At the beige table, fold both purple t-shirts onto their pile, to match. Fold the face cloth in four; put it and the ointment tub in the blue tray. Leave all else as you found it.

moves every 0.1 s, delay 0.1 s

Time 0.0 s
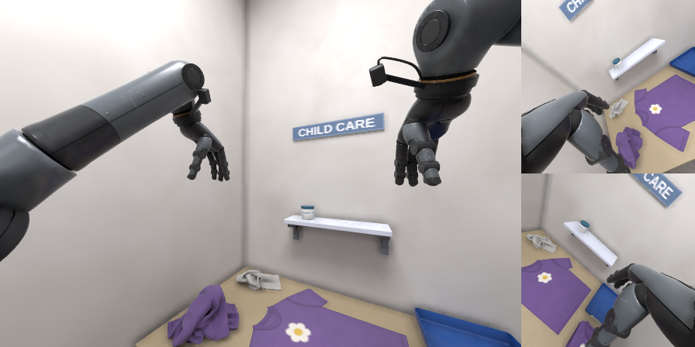C497 R573494333500600499542501591096t517487622i529606624m506607625r482607621e587503248 L469491369500600500459500409096t517513622i529394623m506393625r482393621e422508297 E525497

hold
E494510
E480535
E461568
E442600
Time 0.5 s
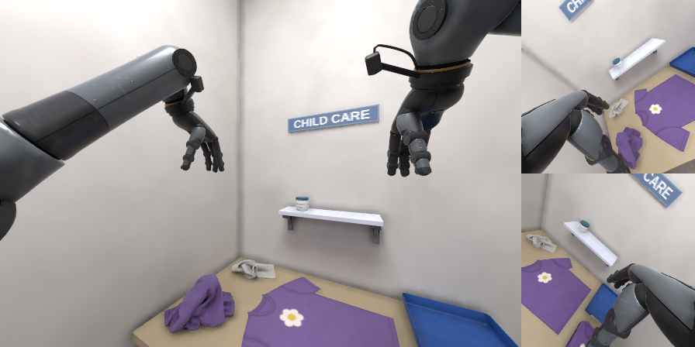C503 R566492337500600499535501594096t517487622i529606624m506607625r482607621e586501253 L459489366500600500465500406096t517513622i529394623m506393625r482393621e418506291 E521504

E431619
E430621
E439605
E458572
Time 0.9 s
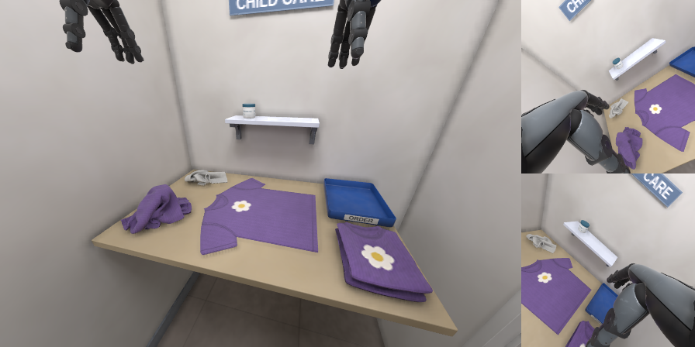C532 R533483352500600499507501600096t517487622i529606624m506607625r482607621e576491278 L422480349500600500493500400096t517513622i529394623m506393625r482393621e404497266 E505532

hold
hold
hold
hold
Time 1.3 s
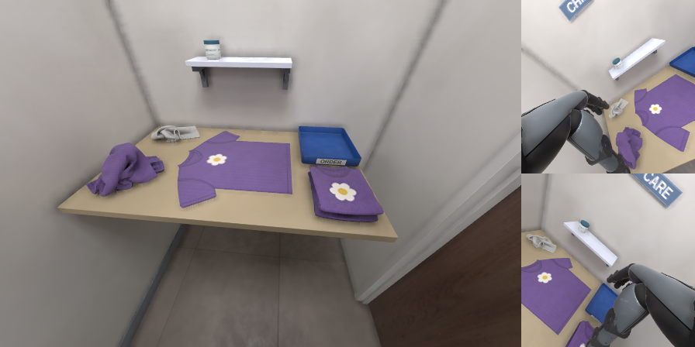C540 R523480356500600499499501600096t517487622i529606624m506607625r482607621e572489285 L413477344500600500501500400096t517513622i529394623m506393625r482393621e402494259 E500540

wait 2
R500501500 L500501500m500501500r500501500
R500505501t500506502i499494501m500494500r501494500 L501505502t500495502i499506501m500506500r501506500
R500511502t500511502i499489501m500488500r501488500 L502511504t500489502i499511501m500512500r501512500
R500518503t500512501i499489501m500488500r501489500 L503519507i499511501m500512500r501512500
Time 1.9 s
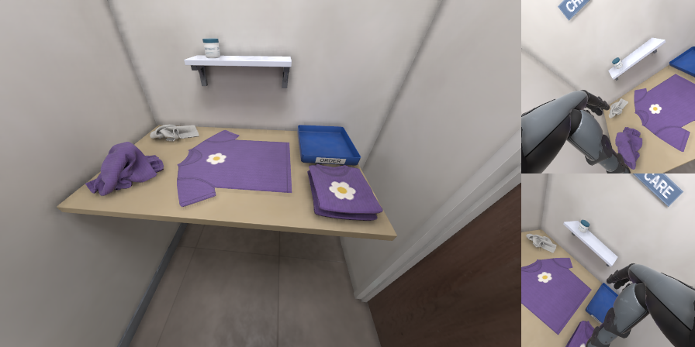C540 R523482356500600499499501600096t517490623i529601625m506603625r482603621e573490285 L414479344500600500501500400095t517510623i529399625m506397625r482397621e402495259 E500540

R500524504500501500500t500505500i500495500m500495500r500496500 L504525509500501500500t500494500i500505500m500505500r500505500
R499530506t500503500i500496500m500495500r500496500 L505531510t500497500i500504500m500504500r500504500
R499534507t500503500i500498500m500498500 L505535511500501500500t500497500m500503500
R499535507500501500500t500517501i499491501m500495500r500497500 L505536512t500495500i500502500m500502500
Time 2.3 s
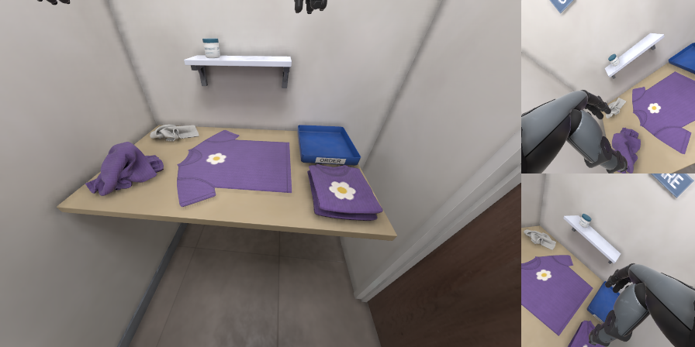C540 R523495358500600500500500600076t517500624i528592625m506593625r483593621e581494287 L416493349500600500500500400076t517500624i528408625m506407625r483408621e395501258 E500540

R500535506t500501500i500499500m500499500 L506536513500501500500t500483501i499509501m500505500e490511496
R500535506t500512500i499493500m500495500 L506536512t500499500i500501500m500501500e492510496
R500535506500501501500t500494499i500503499m500501500 L506536512500501499500e492510497
R499536506t500494499 L506536512i500496499m500498500
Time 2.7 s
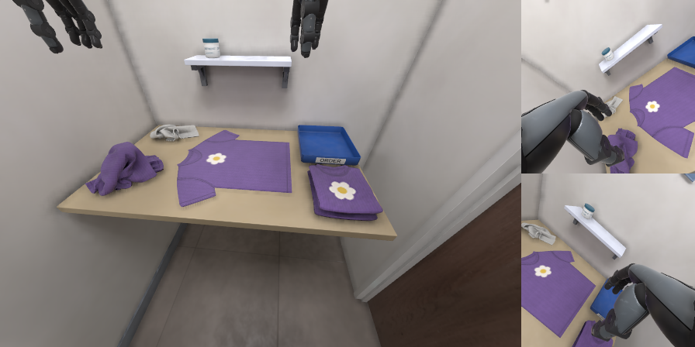C540 R523508361500600500501500600061t517510624i527586625m506589625r483592621e586498288 L418506353500600500499500400065t517493624i527412625m506410625r483408621e392504257 E500540

R499535507500501500500 L506536513500501500500
R499536507i500502500 L506537513i500499500
R500535506500501500500 L505537512501501500500
R500535506 L506536512
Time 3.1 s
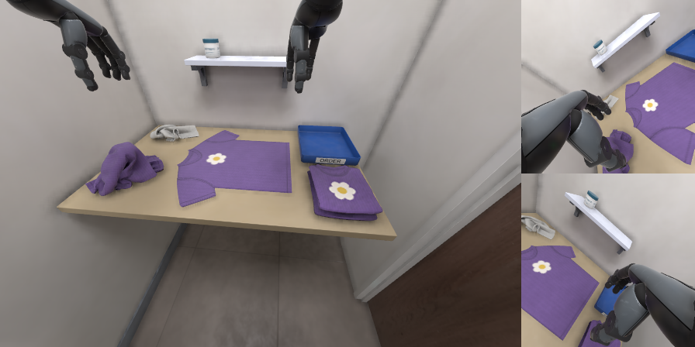C540 R522526364500600500503500600073t517502623i528591625m506592625r483592621e592503290 L421524360500600500498500400072t517497624i528409625m506409625r483408621e389510257 E500540

R499535506e505507502 L506535512500501499500
R500535507500501500500 L506536512
R500535506 L506537512500501500500e500503504
R499535506 L506537512e500502504
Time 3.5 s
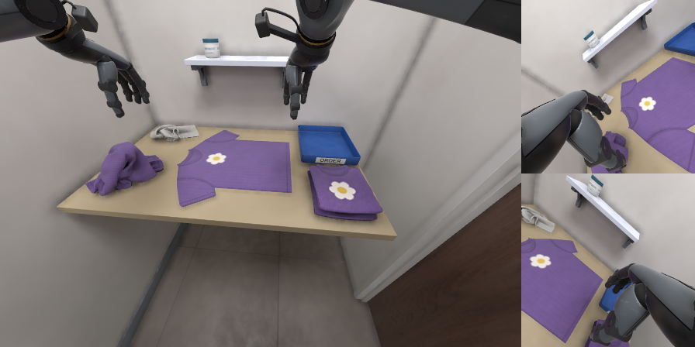C540 R522539366500600500504500600073t517502623i528591625m506592625r483592621e593506291 L423538364500600499497499400072t517498624i528409625m506409625r483408621e388512258 E500540

R499535506500501501500 L506536512501501500500e500502506
R499535506 L506536512
R500536507500501500500 L505537512500501500500
R500536507 L506536513
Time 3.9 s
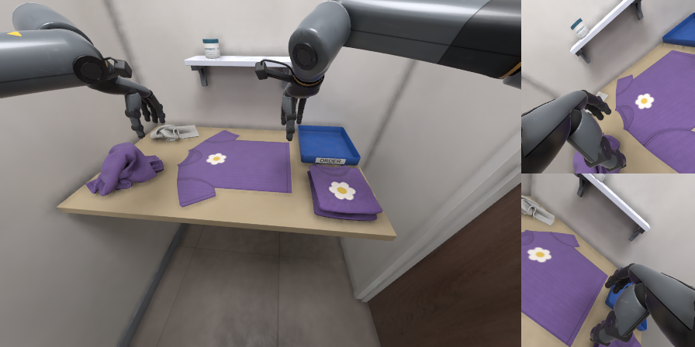C540 R522557369500600500505500600073t517502623i528591625m506592625r483592621e594511294 L425556370500600499495499400072t517498624i528409625m506409625r483408621e389513263 E500540

R499535507500501500500 L506536513500501500500
R499535506 L506536512501501500500
R499535506500501500500 L505536512501501499500e505502513
R499535506 L505536512
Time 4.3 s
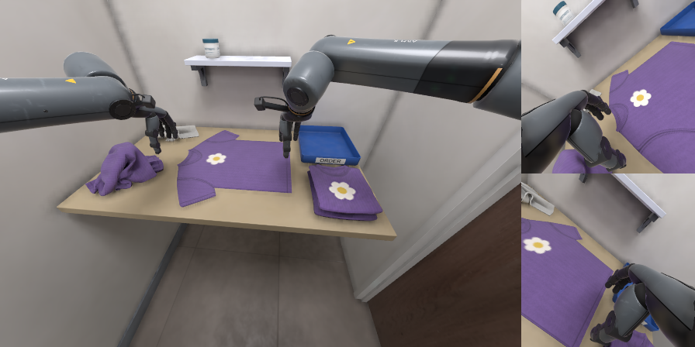C540 R521572372500600499506501600073t517502623i528591625m506592625r483592621e594516298 L428572376500600500494500400072t517498624i528409625m506409625r483408621e391514268 E500540

R500535506501501500500 L506536512500501500500
R500535506e495508508 L506537512
R499535506500501500500 L506536512501501500500
R499532506 L505532511501501500500e503513516
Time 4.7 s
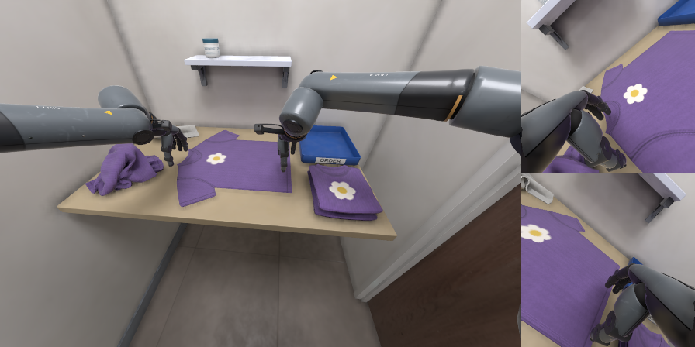C540 R521587375500600500508500600073t517502623i528591625m506592625r483592621e591520301 L430587381500600500492500400072t517498624i528409625m506409625r483408621e393516276 E500540

R500527505500501500500 L504528509
R500520504 L504521507
R500514502 L503514505
R500507500 L502507502
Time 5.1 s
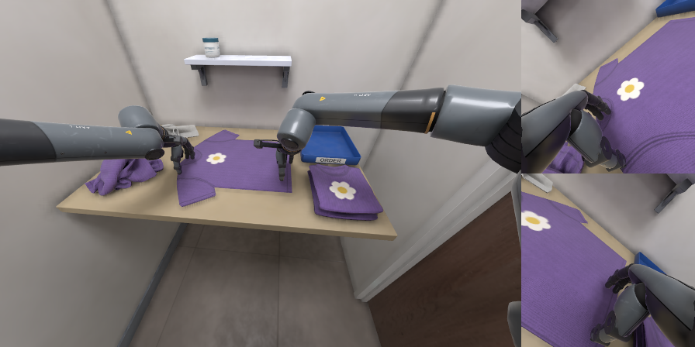C540 R521597377500600500509500600073t517502623i528591625m506592625r483592621e590523304 L432597385500600500492500400072t517498624i528409625m506409625r483408621e395520282 E500540

hold
hold
hold
L500500500500501500500
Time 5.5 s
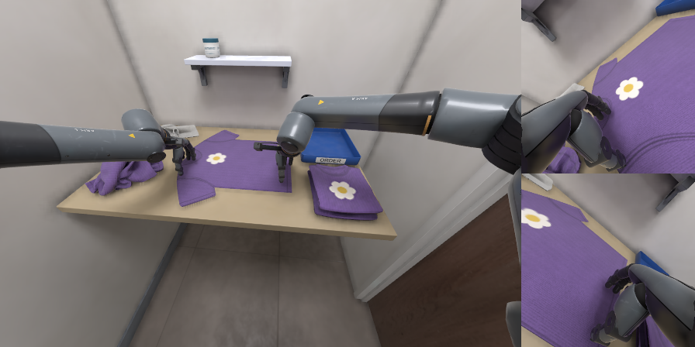C540 R521597377500600500509500600073t517502623i528591625m506592625r483592621e590524304 L432597385500600500492500400072t517498624i528409625m506409625r483408621e395520282 E500540

R500503500 L500503500
R500509500 L500509500
R500511500 L500511500
R500508500 L500508500
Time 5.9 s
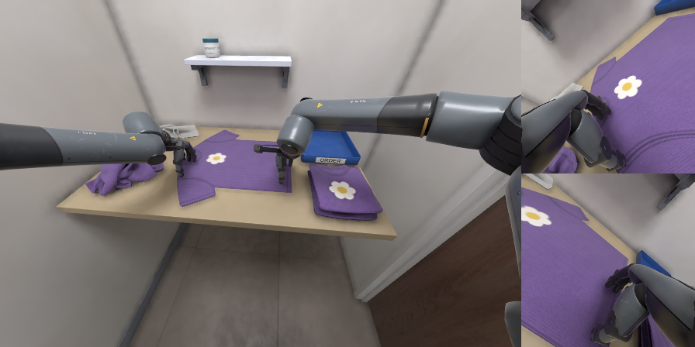C540 R521600377500600500509500600073t517502623i528591625m506592625r483592621e590525305 L432600385500600500491500400072t517498624i528409625m506409625r483408621e395521283 E500540

R500504500 L500504499
R500503500 L500503499
R500503500 L500503500
R500503500 L500503500
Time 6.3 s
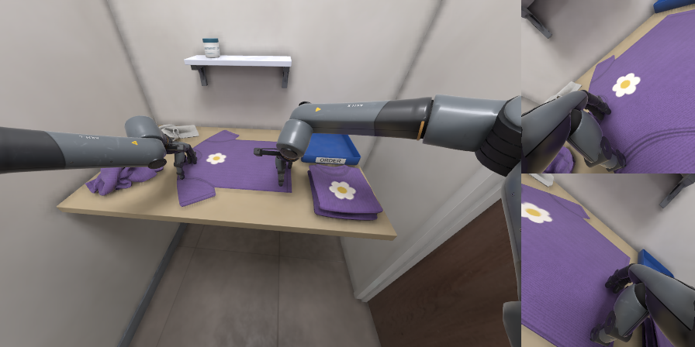C540 R521602377500600500509500600073t517502623i528591625m506592625r483592621e589526305 L432602385500600500491500400072t517498624i528409625m506408625r483408621e395522283 E500540

R500503500 L500504500
R500504500
R500504500
L500504500
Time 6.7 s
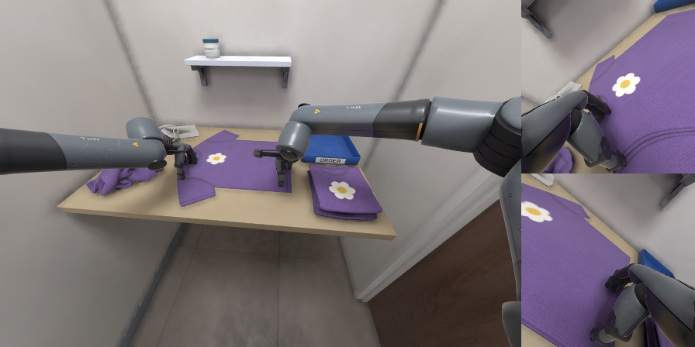C539 R521602377500600500509500600073t517502623i528591625m506592624r483592621e589526306 L432602385500600501491501400072t517498624i528409625m506408624r483408621e395522284 E500540

R500504500
Rm500499500
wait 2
Rt500506500i500495500m500495500r500495500 Lt500496500i500505500m500505501r500505500
Lm500505500
Rt500506500i499495500m500495500r500495500 Li500505500m500505500r500505500
Rt500506500i499495500m500495500r500495500 L499505500t500496500i500505500m500505500r500505500
Rt500506500i499495500m500495500r500495500 Li500505500m500505500r500505500
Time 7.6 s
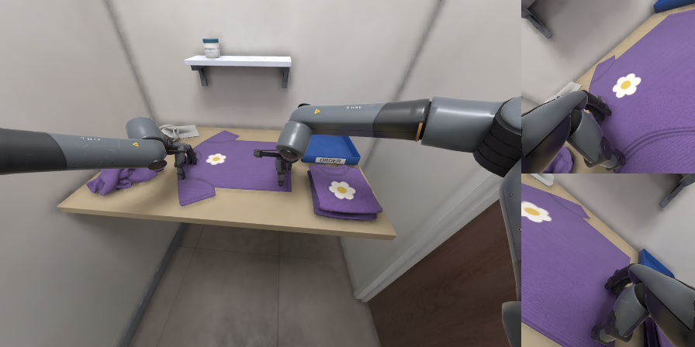C539 R521602377500600500509500600065t517506623i527587625m506587624r484586621e589526306 L432602385500600501491501400066t517495624i527414625m506413624r484414621e395522284 E500540

Rt500506500i499495500m500495500r500495500 Lt500496500i500505500m500505500r500505500
Rt500506500i500495500m500496500r500495500 Lt500496500i500505500m500505500r500505500
Ri500495500m500496500r500495500 Lt500495500i500505500m500505500r500505500
R501505501t500505500i500495500m500496500r500495500 Li500505500m500505500r500505500
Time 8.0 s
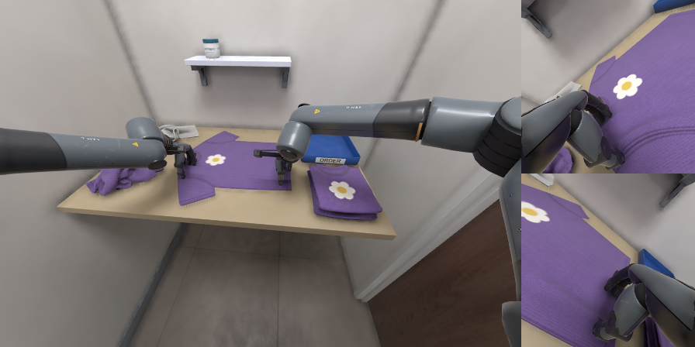C539 R520602377500600500509500600054t516511623i527581625m506582624r484580621e589526306 L432602385500600501491501400058t517493624i527419625m506418624r484420621e395522284 E500540

Rt501505500i500495500m500496500r500495500 L499504500t500495500i500505500m500505500r500505500
R501504500t501505500i500495500m500496500r500495500 Lt500495500i500505500m500504500r500505500
Rt500505500i500495500m500496500r500495500 Lt500495500i500505500m500504500r500505500
Rt500505500i500495500m500496500r500495500 Lt500495500i500505500m500504500r500505500
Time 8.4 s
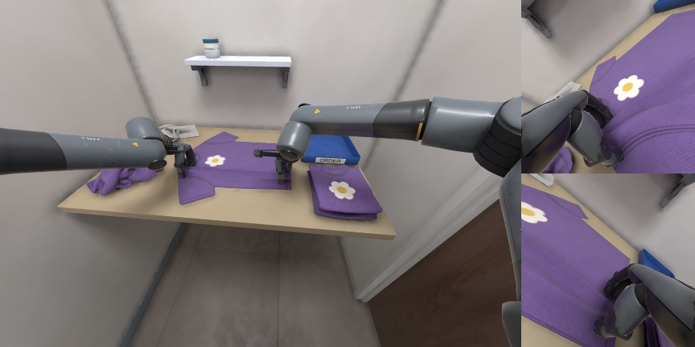C539 R521602377500600500509500600046t517514623i526577625m506577624r485574621e589526306 L432602385500600500491500400049t517489624i526424625m506424624r485426621e395522284 E500540

Rt500505501i500495500m500496501r500495500 L499505500t500495500i500505500m500504501r500505500
Ri500495500m500496501r500495500 Lt500495500i500505500m500504501r500505500
Rt500505500i500495500m500496500r500495500 Lt500494500i500505500m500505500r500505500
Rt500506500i500495500m500495500r500495500 Lt500494500i500505500m500505500r500505500
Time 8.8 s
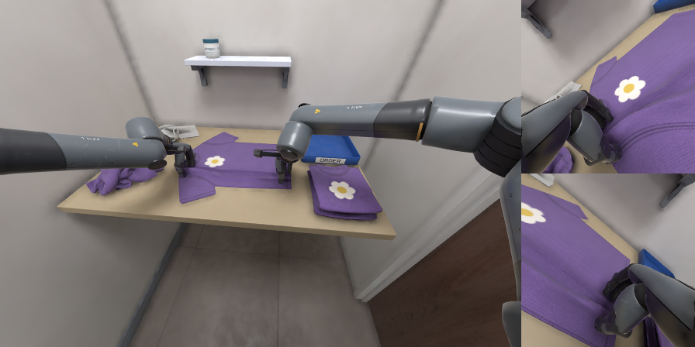C539 R521602377500600500509500600038t516517624i526571625m506572625r486567621e589526306 L432602385500600501491501400039t517484624i526429625m506429625r486433621e395522284 E500540

Rt500506500i500495500m500495500r500495500 Lt500494500i500505500m500505500r500505500
Rt500506500i500495500m500495500r500494500 Lt500494500i499505500m500505500r500505500
Rt501507500i500495500m500495500r500494500 Lt500494500i499506500m500505500r500505500
Rt501507500i500495500m500495500r501494500 L499504501t500494500i499506500m500505500r500505500
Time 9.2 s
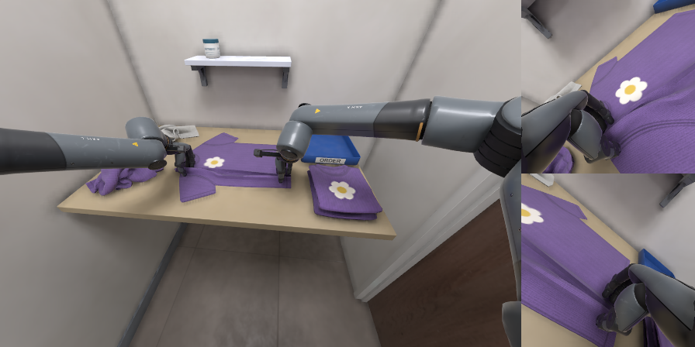C539 R521602377500600500509500600027t516522624i525565625m506566624r486561621e589526306 L432602385500600501491500400027t516479624i525434625m506435625r486439621e395522284 E500540

R501504501t501507500i499495500m500495500r501494500 Lt500494500i499506500m500505500r500505500
Rt500507499i499494500m500495500r501494500 L499505501t500494500i499506500m500505500r500505500
Rt500508499i499494500m500495500r501494500 L499505500t500494500i499506500m500505500r500505500
Ri499494500m500495500r501494499 Lt500493500i499507500m500505500r500506500
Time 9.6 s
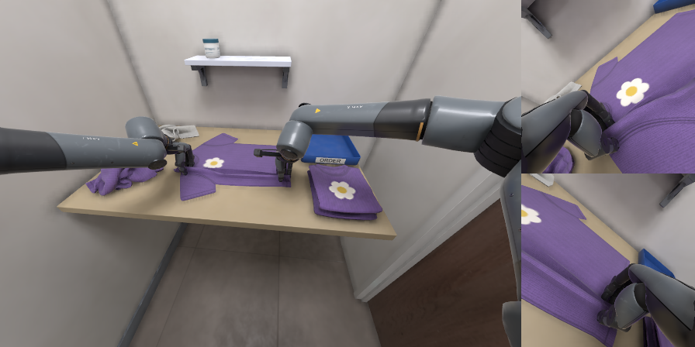C539 R521602377500600500509500600014t517529624i525559625m506560625r487553621e589526306 L432602385500600501491501400015t516473624i525441625m506441625r487445621e395522284 E500540

R500504501t500506500i499493500m500495500 Lt500493500i499507500m500505500r501506500
Rt500505500i499493499m500495500r500497500 L499505500t500493500i499508499m500505500
Rt500506500i499492498m500494500 Lt500493499i499507498m500505500
Rt500503499m500494499 Lt500496499m500506499
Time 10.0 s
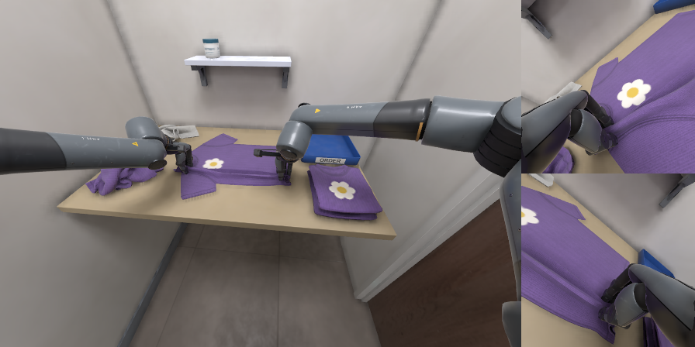C539 R520602377500600500509500600005t516532624i524553625m506554625r487548621e589526306 L432602385500600501491501400003t516467625i524448625m506447625r487452621e395522284 E500540

R501505500i500496499m500493499 Lt501494499i500503499m500502499
R501505500t502520494i499490496m500495497 Lt502479493i499511496m500505497
Rt504535486i499482492m500492495 Lt504465485i498519491m500509495
Rt506545477i498476488m500489493 L499504500t506456477i498525487m500513493
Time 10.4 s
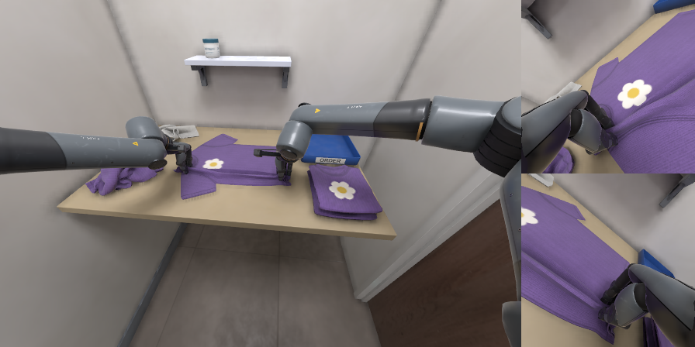C539 R521602377500600500509500600002t517533624i524551625m506552625r487547621e589526306 L432602385500600500491500400001t516467624i524450625m506448625r487452621e395522284 E500540

Ri498476487
R501504501m500487493
Ri498475487 L499505500
R501504501500500500500
Li498526486
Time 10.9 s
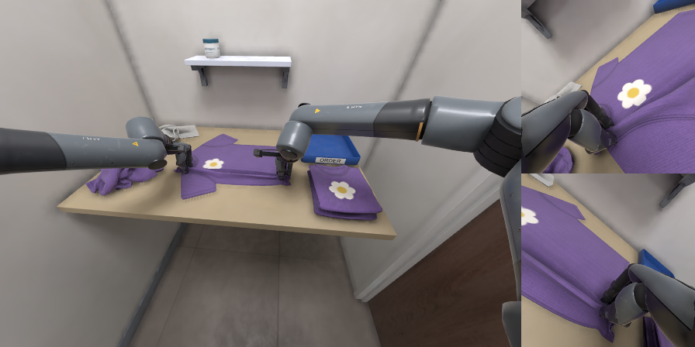C539 R520602377500600500509500600000t516536624i524551625m506553625r487547621e589526306 L432602385500600500491500400000t516465624i524449625m506448625r487452621e395522284 E500540

Rt507542477m500486492
hold
hold
R501505501
hold
hold
R501504501
hold
hold
hold
R501505501
L499504501
hold
R501504501 L499505501
hold
hold
R501505501
hold
hold
hold
R501504501 L499504500
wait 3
R501501501 L499501501
R501497501 L499497501
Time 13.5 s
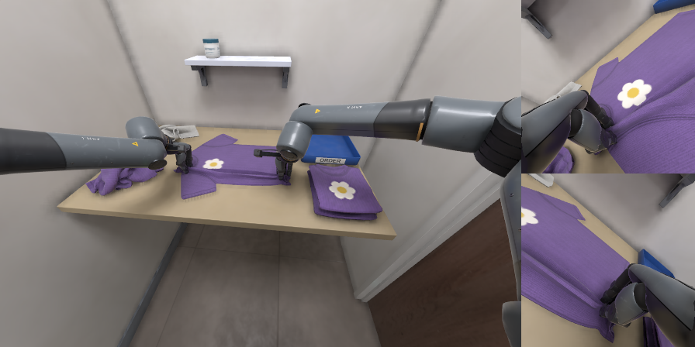C539 R521602377500600501509500600000t516536624i524551625m506553625r487547621e589526306 L432602385500600500491500400000t516465624i524449625m506448625r487452621e395522283 E500540

R501490502 L499491501
R501483502 L499484501
R501478501 L499478501500499500500
R501477500 L499476501
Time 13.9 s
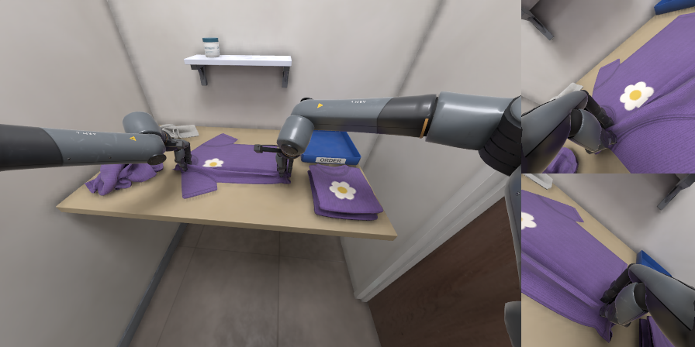C540 R521597377500600500509500600000t516536624i524551625m506553625r487547621e590524304 L432597385500600500491500400000t516465624i524449625m506448625r487452621e394520282 E500540

R501476501 L499476501
R501476501 L499476500
R500475500 L500476500e502491496
R500475499 L500476499e502491496
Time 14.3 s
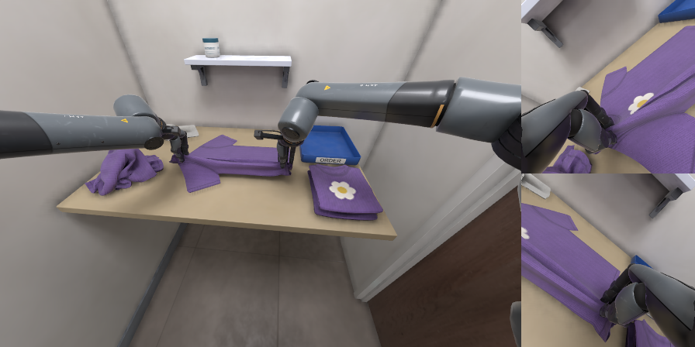C540 R521587378500600500509500600000t516536624i524551625m506553625r487547621e591520302 L432587385500600500492500400000t516465624i524449625m506448625r487452621e394518279 E500540

R500476499 L500475499e501493496
R501476499 L499476499e500495496
R501476499 L499476498e500495496
R500475498 L499475498e501494495
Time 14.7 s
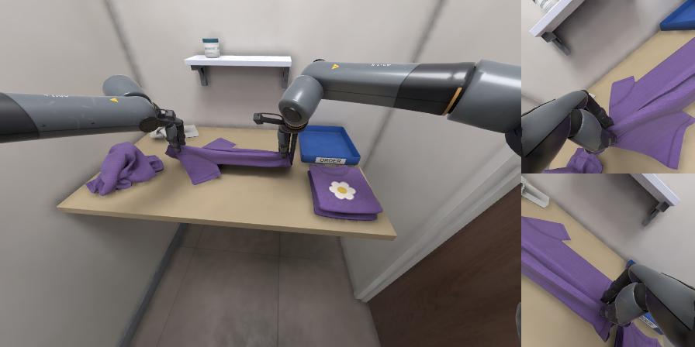C540 R521576377500600500509500600000t516536624i524551625m506553625r487547621e591517300 L432576385500600500492500400000t516465624i524449625m506448625r487452621e395515277 E500540

R500475497 L500475498
R500476497 L500475497
R500476497 L500476497
R500476496 L500476497
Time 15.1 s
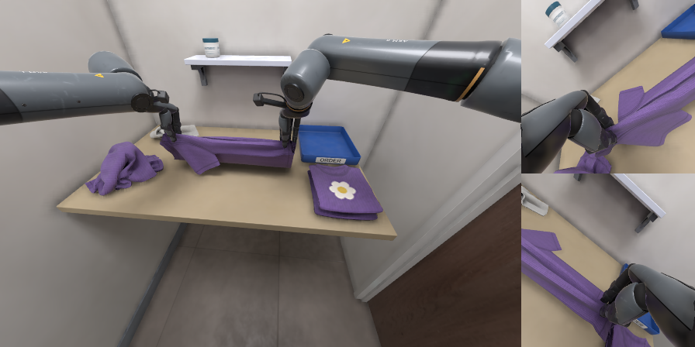C540 R521567376500600500509500600000t516536624i524551625m506553625r487547621e591515299 L432567384500600500492500400000t516465624i524449625m506448625r487452621e395513276 E500540

R500476496 L499476496
R500476496 L499476496
R500476496 L500476496
R500476496e497490496 L499476496e502492497
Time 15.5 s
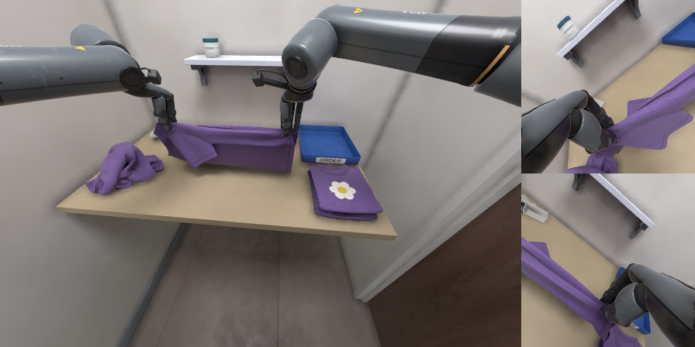C540 R521555375500600500509500600000t516536624i524551625m506553625r487547621e591511297 L432555382500600500492500400000t516465624i524449625m506448625r487452621e395511274 E500540

R500477496e496490496 L499476495
R500478494 L499477494
R500477493 L499477494
R499477493 L499477493
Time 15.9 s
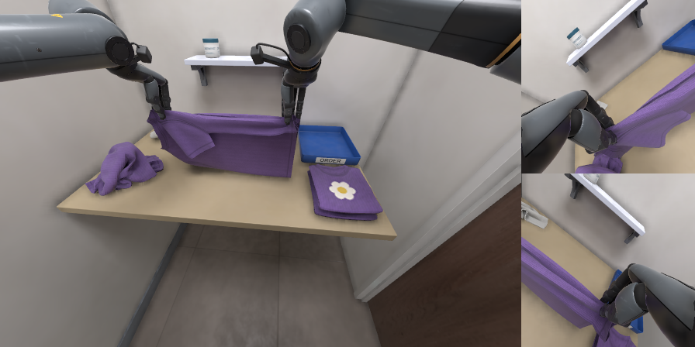C540 R521547373500600500509500600000t516536624i524551625m506553625r487547621e590509295 L431547380500600500492500400000t516465624i524449625m506448625r487452621e395509273 E500540

R499477492 L499477492
R499477491 L499477491
R500477490 L499478490
R500478489 L499477490e501493494
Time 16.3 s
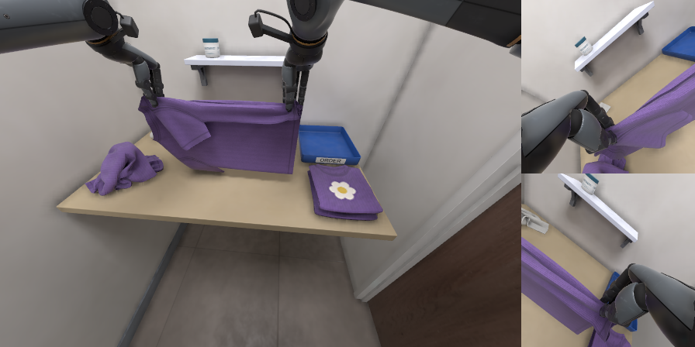C540 R520535369500600500509500600000t516536624i524551625m506553625r487547621e590505293 L431535377500600500492500400000t516465624i524449625m506448625r487452621e395508270 E500540

R499478489 L499478489
R499478489 L499478489
R499481489 L499480490
R499483491 L499483491
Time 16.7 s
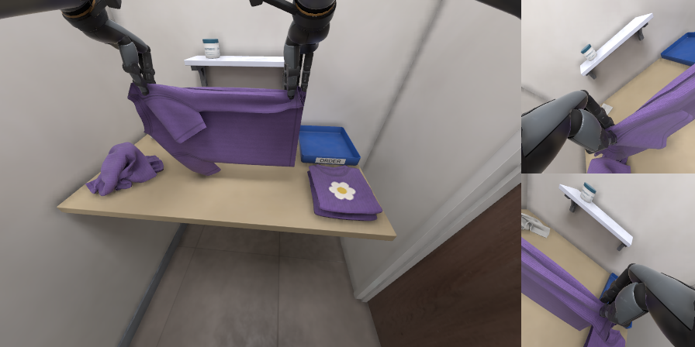C540 R520526364500600500509500600000t516536624i524551625m506553625r487547621e589502291 L431526372500600500492500400000t516465624i524449625m506448625r487452621e396506268 E500540

R500488493 L499488492
R500491495 L499491495
R500495497 L499495497
hold
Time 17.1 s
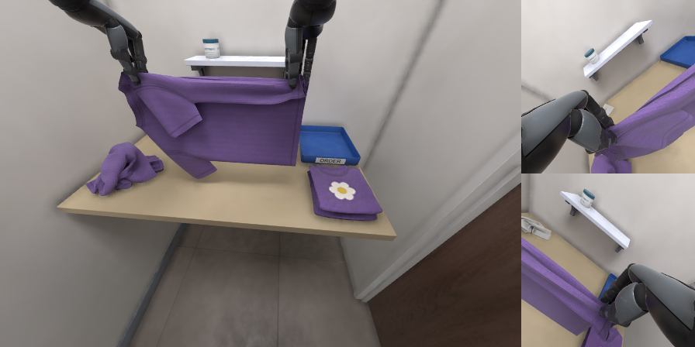C540 R520521362500600500509500600000t516536624i524551625m506553625r487547621e588501290 L430521369500600500492500400000t516465624i524449625m506448625r487452621e395505267 E500540

hold
hold
hold
L500500500
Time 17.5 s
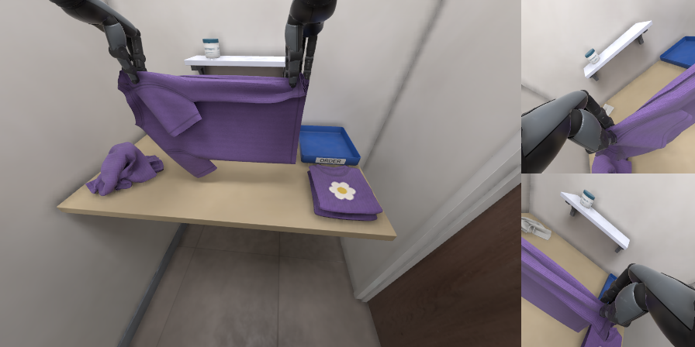C540 R520521362500600500509500600000t516536624i524551625m506553625r487547621e588501290 L430521369500600500492500400000t516465624i524449625m506448625r487452621e395505267 E500540

hold
hold
hold
hold
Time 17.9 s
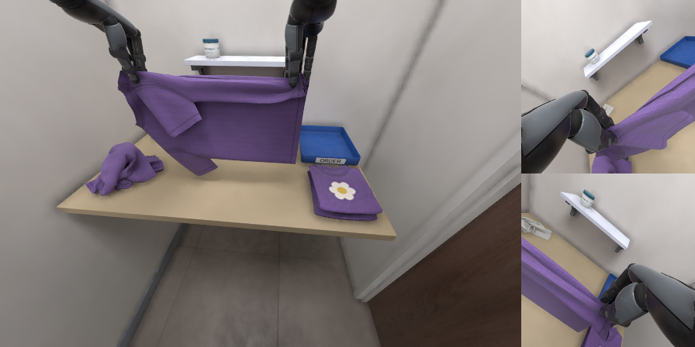C540 R520521362500600500509500600000t516536624i524551625m506553625r487547621e588501290 L430521369500600500492500400000t516465624i524449625m506448625r487452621e395505267 E500540

hold
hold
hold
hold
hold
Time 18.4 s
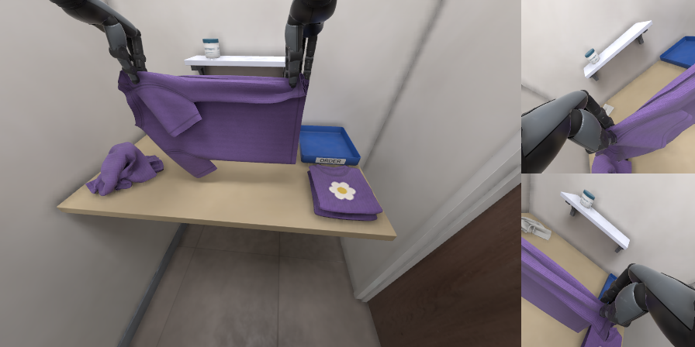C540 R520521362500600500509500600000t516536624i524551625m506553625r487547621e588501290 L430521369500600500492500400000t516465624i524449625m506448625r487452621e395505267 E500540

hold
hold
hold
hold
R500502501 L500502502
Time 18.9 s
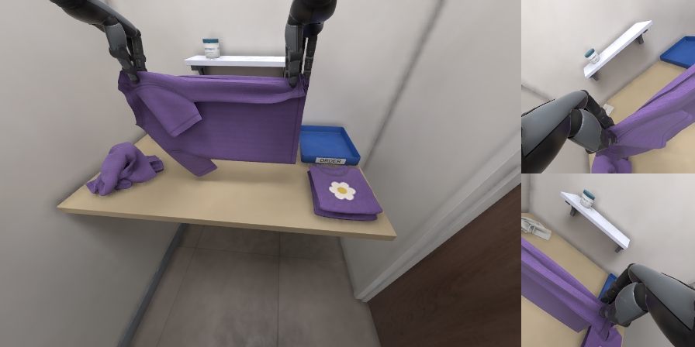C540 R520521362500600500509500600000t516536624i524551625m506553625r487547621e588501290 L430521369500600500492500400000t516465624i524449625m506448625r487452621e395505267 E500540

R500505503 L500505503
R501509506 L501509506
R501512507 L501511508
R501514509 L501514509
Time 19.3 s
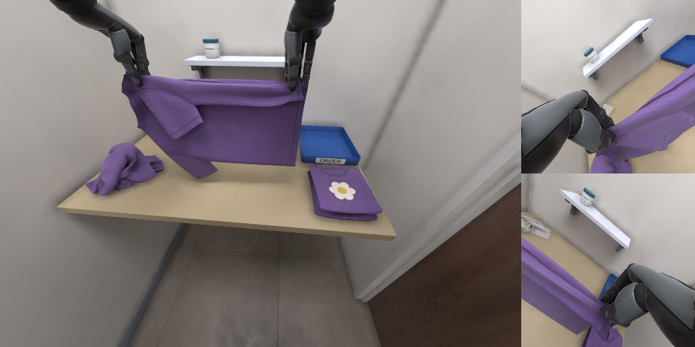C540 R520524363500600500509500600000t516536624i524551625m506553625r487547621e589502290 L431524371500600500492500400000t516465624i524449625m506448625r487452621e396506268 E500540

R502515510 L501515510
R502515511 L501515512
R501515512500500499500 L501515513e505499506
R502515513 L502514513
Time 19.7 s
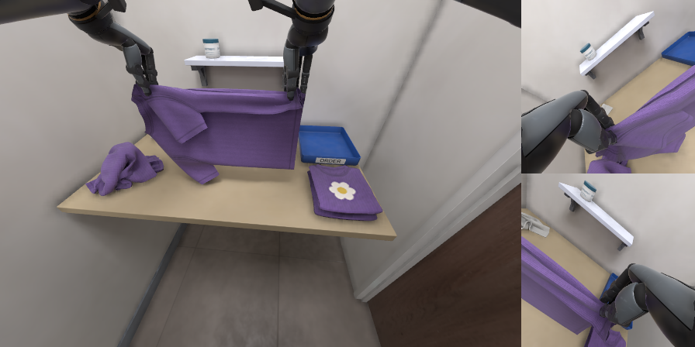C540 R520531369500600500509500600000t516536624i524551625m506553625r487547621e588505293 L431531377500600499492499400000t516465624i524449625m506448625r487452621e397506271 E500540

R502514513500500500500e497503504 L502513513
R502512514 L501514513
R501512514 L500513514
R501513514 L501513514
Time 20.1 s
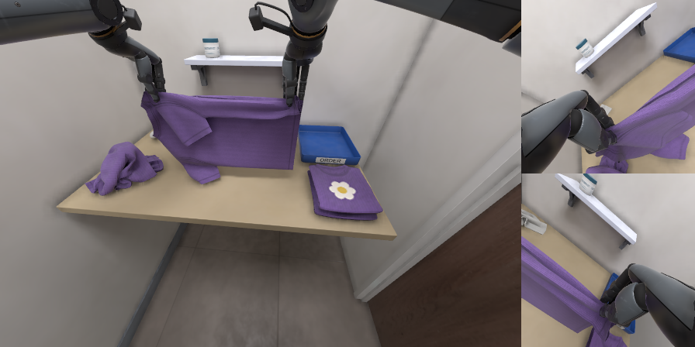C540 R521537375501600500509500600000t516536624i524551625m506553625r487547621e587506295 L432537383500600500492500400000t516465624i524449625m506448625r487452621e399507275 E500540

R502513515 L502513515
R502513515 L502513515
R502513515 L501512515
R502512515 L501512515
